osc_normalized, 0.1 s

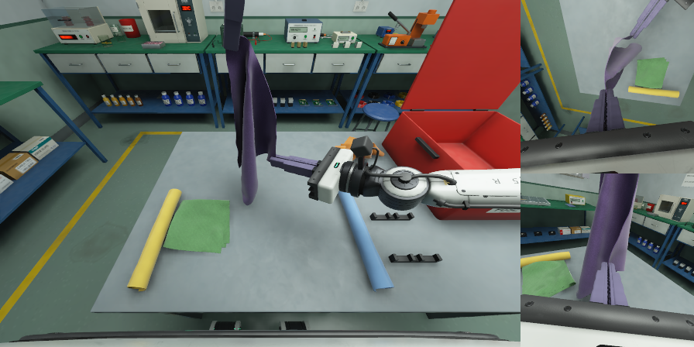R 475 -43 985, 57 77 -29, 81 -59 1, 2. L 505 47 1235, 28 24 -93, -95 -9 -31, 2. Base. Head 0 48. Camera 149 0 1299, 67 0 -74, 0 -100 0

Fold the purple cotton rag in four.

[0.009, -0.043, 0.015, -0.024, 0.009, 0.091, 0.96, -0.003, 0.006, -0.005, -0.014, 0.007, -0.008, 0.99, 0.000, 0.000, 0.000, 0.000, 0.000]
